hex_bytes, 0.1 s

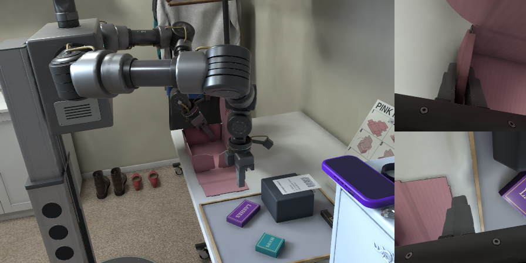R 87 626 975, -1 100 3, 24 3 -97, 0. L 5 635 1367, 53 84 10, 19 -1 -98, 13. Base. Camera 1491, -3 41 91, 100 8 0

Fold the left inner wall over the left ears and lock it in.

8057FE8007F67F77E0FFF8077FF7F580680A7FAEFB800800800
